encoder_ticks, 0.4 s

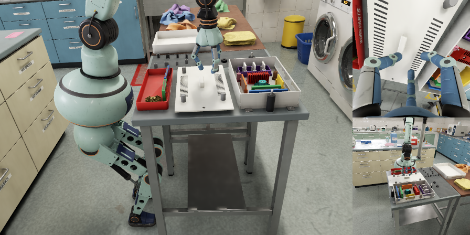R joints 18 10 115 4 45 -8, 382 -127 92, 1 -1 -100, 98 -22 1, 46, tips 0 -31 146, 27 15 147, -27 15 147. Torso joints 202. Base. Camera 276 -1119 513, -3 84 -54, 100 -1 -7
2253,2162,3352,2097,2560,1957,46,0,-31,146,27,15,147,-27,15,147,202,0,0,2048

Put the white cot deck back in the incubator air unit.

2247,2150,3405,2102,2528,1849,47,0,-31,146,28,16,147,-28,16,147,202,0,0,2048
